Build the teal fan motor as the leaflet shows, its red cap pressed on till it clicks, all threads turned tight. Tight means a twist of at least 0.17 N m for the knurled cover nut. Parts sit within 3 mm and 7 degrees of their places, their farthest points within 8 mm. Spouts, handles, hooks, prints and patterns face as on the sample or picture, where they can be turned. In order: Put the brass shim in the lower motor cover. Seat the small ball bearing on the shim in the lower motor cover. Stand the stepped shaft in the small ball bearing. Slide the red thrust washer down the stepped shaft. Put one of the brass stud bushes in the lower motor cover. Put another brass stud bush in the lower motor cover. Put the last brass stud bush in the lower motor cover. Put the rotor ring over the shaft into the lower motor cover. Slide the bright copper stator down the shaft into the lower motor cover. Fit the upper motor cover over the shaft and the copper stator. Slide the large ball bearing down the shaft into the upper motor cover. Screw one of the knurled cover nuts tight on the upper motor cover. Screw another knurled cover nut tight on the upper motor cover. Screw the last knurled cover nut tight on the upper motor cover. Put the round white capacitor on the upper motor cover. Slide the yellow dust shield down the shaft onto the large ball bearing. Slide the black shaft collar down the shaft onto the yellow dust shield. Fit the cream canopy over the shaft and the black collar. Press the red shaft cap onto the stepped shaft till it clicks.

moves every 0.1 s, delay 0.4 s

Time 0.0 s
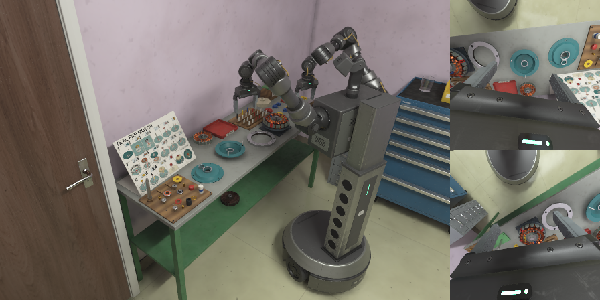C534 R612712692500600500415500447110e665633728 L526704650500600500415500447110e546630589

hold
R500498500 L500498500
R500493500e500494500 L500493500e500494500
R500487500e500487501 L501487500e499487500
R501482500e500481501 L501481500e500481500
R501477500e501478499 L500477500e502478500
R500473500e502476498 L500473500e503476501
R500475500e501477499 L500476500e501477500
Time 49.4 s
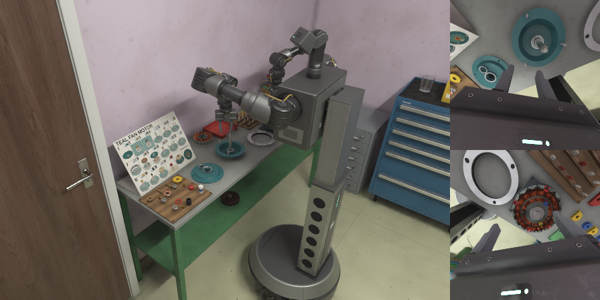C534 R576740734500600500481500598110e627646755 L499743656499600500599500514045e476647609

L475513455500512500500
L474513455499512500500
L474513455499512500500e490503455
L475512456500512500500e493503455
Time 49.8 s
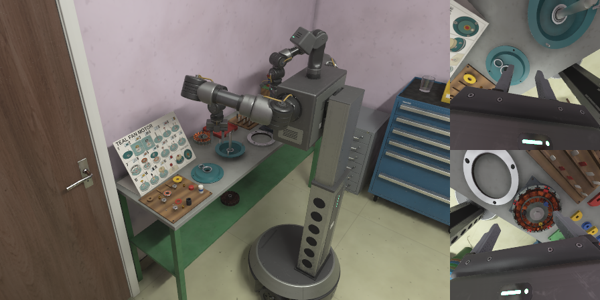C534 R576740734500600500481500598110e627646755 L487748637500600500600500496045e466648590

L475512456500512500500e494510450
L474512456500512500500e497517450
L474513455500512500500e500515451
L474513455500512500500e503515450
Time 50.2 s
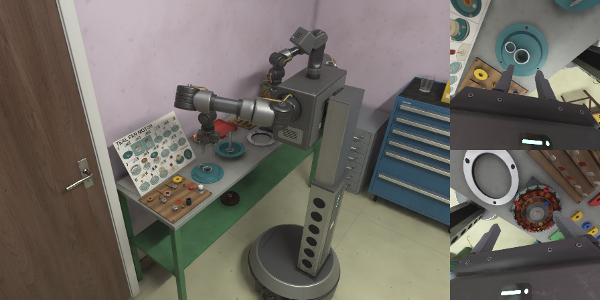C534 R576740734500600500481500598110e627646755 L476754617500600500598500478045e461651571

L474512455500512500500e506516452
L474512455500512500500e508510457
L475512456500512500500e509509460
L475512456500512501500e511513461
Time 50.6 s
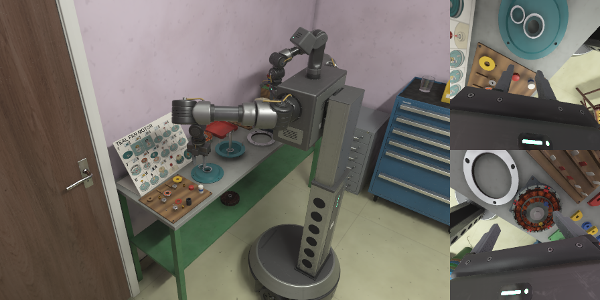C534 R576740734500600500481500598110e627646755 L465759598500600500592500461045e459656549

L475512456499512501500
L475513456499512500500
L478516462500511500500
L482519469500509500500
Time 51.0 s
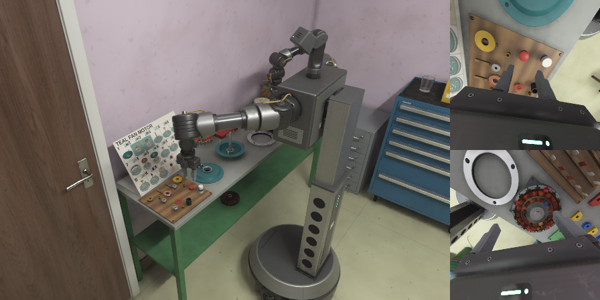C534 R576740734500600500481500598110e627646755 L453765576500600500583500444045e464663526

L489518482
L496516493
L499510499
hold
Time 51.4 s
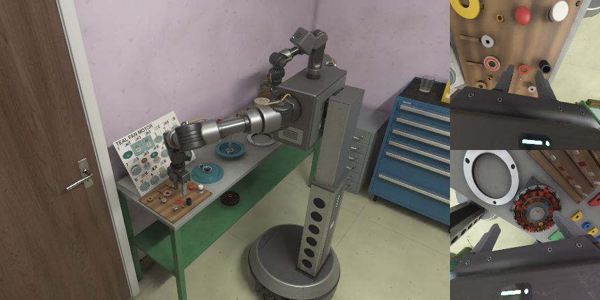C534 R576740734500600500481500598110e627646755 L445771561501600500574500432045e467665518

hold
hold
hold
L500506500
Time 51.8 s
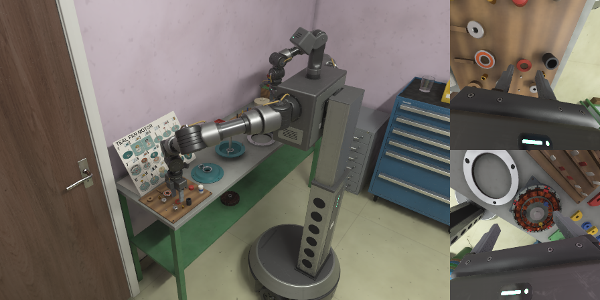C534 R576740734500600500481500598110e627646755 L442776558501600500572499431045e467668517

L500513501
L499516500500501500500
L498514500
L500508500
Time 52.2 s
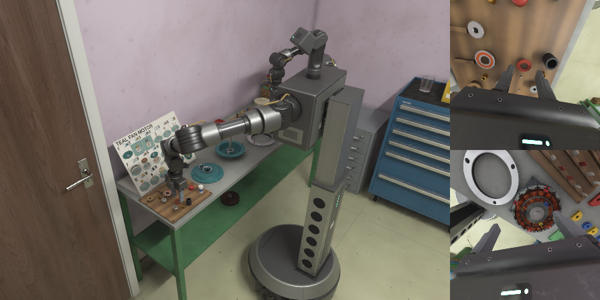C534 R576740734500600500481500598110e627646755 L442777558500600500572500431045e467669518

hold
L501500500
hold
L500500500500500500484
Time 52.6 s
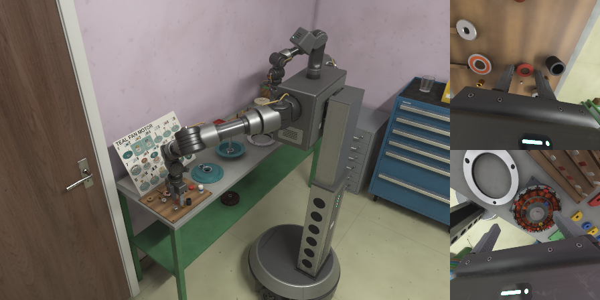C534 R576740734500600500481500598110e627646755 L442783558500600500571499430045e467672520

hold
hold
hold
hold
hold
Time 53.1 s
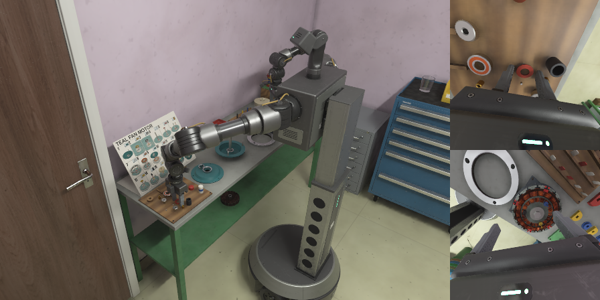C534 R576740734500600500481500598110e627646755 L442783558500600500571500430045e467672520

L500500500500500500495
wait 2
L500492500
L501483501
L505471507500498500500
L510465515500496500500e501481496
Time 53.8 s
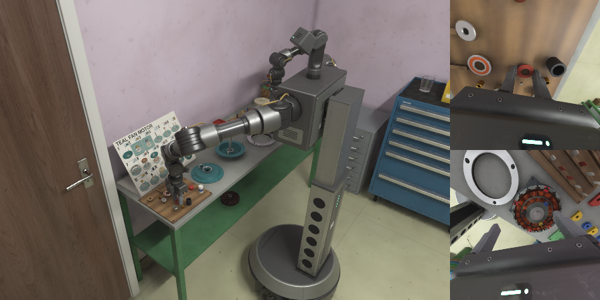C534 R576740734500600500481500598110e627646755 L442783558500600500571500430033e467672520

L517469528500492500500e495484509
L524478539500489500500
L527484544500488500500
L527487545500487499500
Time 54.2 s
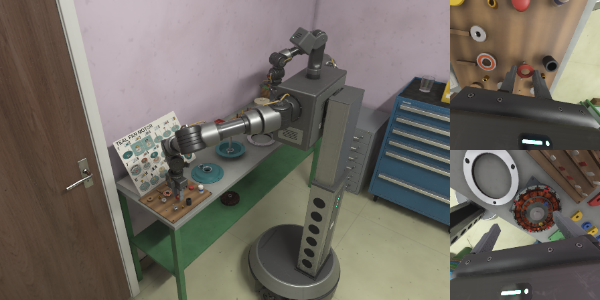C534 R576740734500600500481500598110e627646755 L443774560500600500573500431034e467669518

L528488545500487499500
L528488545500487500500
Re501500500 L529488545500487500500e491494543
L529488545500487500500e493494546
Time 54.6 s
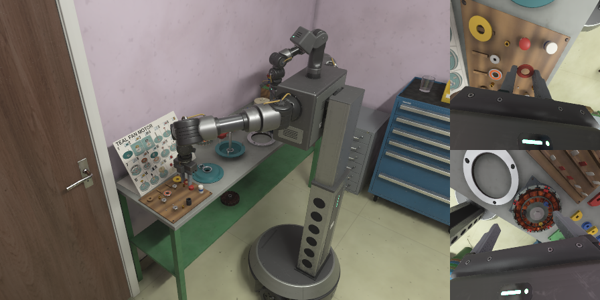C534 R576740734500600500481500598110e627645755 L453765576500600500583500444033e465664524

L528488545500487500500e495494547
L528488545500487499500
L528488545500487499500
L528489545500487500500
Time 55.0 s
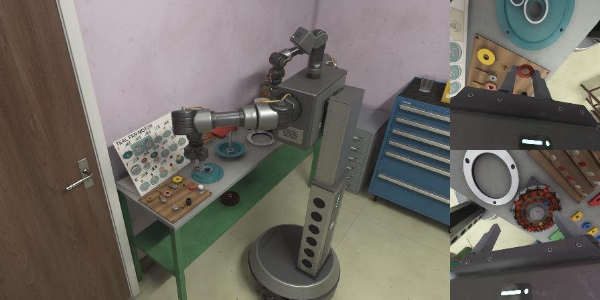C534 R576740734500600500481500598110e627645755 L465760596500600500592500461033e460662540

L528489545500487500500
L529488545501487500500e510488551
L528488544501488500500e515480553
L528487545500488500500
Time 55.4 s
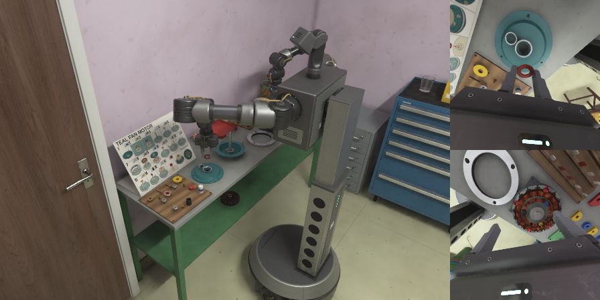C534 R576740734500600500481500598110e627645755 L477754615500600500598500479033e459660561

L528487545500487500500
L528488545500487500500e522489546
L528488545501487500500e526483545
L527489543501488500500e527489542
